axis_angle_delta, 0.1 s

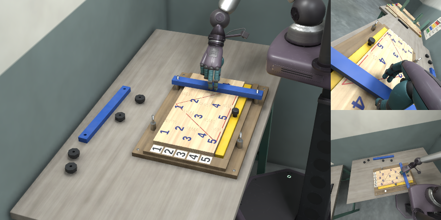R 327 163 70, -3 2 -100, -21 98 2, 47, tips 16 15 124, 23 78 126, 6 77 125, -10 40 66, -21 39 59. Base. Camera -345 1691 1148, 41 -70 -59, -87 -49 -2

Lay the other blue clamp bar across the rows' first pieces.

position: 1.5 1.5 2.5; rotation: 0.00 0.01 -1.00 4.8; gripper: 4.6; thumb: -0.1 0.1 0.0; index: 0.1 -0.1 0.0; middle: 0.0 0.0 0.0; ring: 0.0 0.0 0.0; little: 0.0 0.0 0.0
